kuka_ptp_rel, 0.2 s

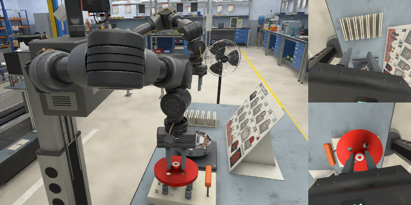R joints 108 41 -116 119 -71 4 71, 460 -285 145, 1 0 -100, -100 -9 -1, 32. L joints 119 34 -120 106 -71 19 43, 520 276 223, 0 0 -100, 90 -43 0, 46. Torso joints 817. Base. Camera 493 -869 575, -15 92 -36, 99 15 -2

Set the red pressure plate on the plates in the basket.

R: PTP_REL {A1 -0.94, A2 -6.92, A3 2.06, A4 -0.28, A5 -0.06, A6 0.39, A7 8.88}
R: GRIP(0.0)
L: PTP_REL {A1 0.16, A2 0.00, A3 0.06, A4 0.12, A5 -0.09, A6 0.10, A7 0.11}
SET_torso({t1 -1.1})
